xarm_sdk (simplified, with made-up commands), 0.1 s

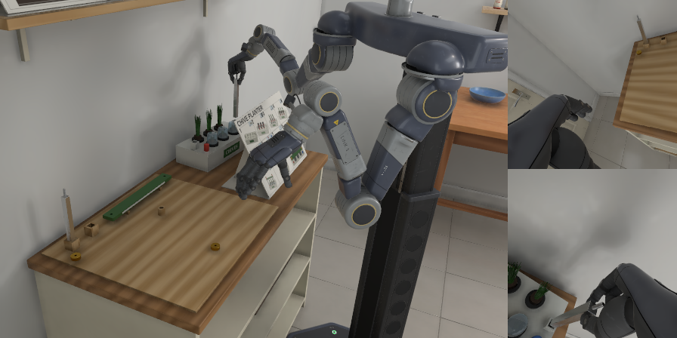R 163 -823 280, 0 0 -100, 62 -79 0, 4, tips 15 32 124, 16 58 125, 7 45 62, -10 42 56, -22 41 51. L 429 146 325, 0 0 -100, -100 0 0, 96, tips 15 12 123, 21 -106 124, 4 -106 125, -13 -107 122, -28 -104 102. Base. Camera 810 1001 835, -34 -83 -45, -93 36 5
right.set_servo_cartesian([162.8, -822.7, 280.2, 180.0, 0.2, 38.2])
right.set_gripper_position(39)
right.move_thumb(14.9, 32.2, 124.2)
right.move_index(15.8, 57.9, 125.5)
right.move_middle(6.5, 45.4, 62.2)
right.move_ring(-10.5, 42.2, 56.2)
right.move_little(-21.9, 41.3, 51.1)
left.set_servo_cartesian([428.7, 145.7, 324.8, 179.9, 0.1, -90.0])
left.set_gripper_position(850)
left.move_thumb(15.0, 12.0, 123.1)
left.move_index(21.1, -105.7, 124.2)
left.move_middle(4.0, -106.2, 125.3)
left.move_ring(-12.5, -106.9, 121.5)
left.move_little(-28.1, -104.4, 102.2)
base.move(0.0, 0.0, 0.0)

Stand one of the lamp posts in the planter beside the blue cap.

right.set_servo_cartesian([162.0, -822.9, 276.2, 180.0, 0.2, 37.7])
right.set_gripper_position(0)
right.move_thumb(15.9, 46.4, 119.3)
right.move_index(17.8, 43.8, 120.4)
right.move_middle(6.5, 45.4, 62.1)
right.move_ring(-10.7, 42.4, 55.9)
right.move_little(-21.5, 41.3, 51.1)
left.set_servo_cartesian([428.6, 145.4, 324.8, 179.9, 0.1, -90.0])
base.move(0.1, 0.0, 0.0)
